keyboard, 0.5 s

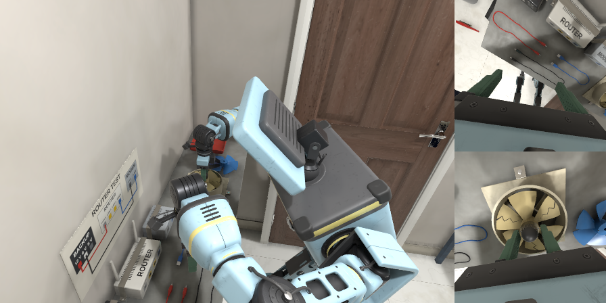R -61 855 1035, 1 100 0, 11 0 99, 42. L -69 683 515, 0 100 0, -20 0 98, 110. Base. Camera 946, 3 57 82, 100 -5 0

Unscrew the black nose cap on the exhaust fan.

R> i1 e63
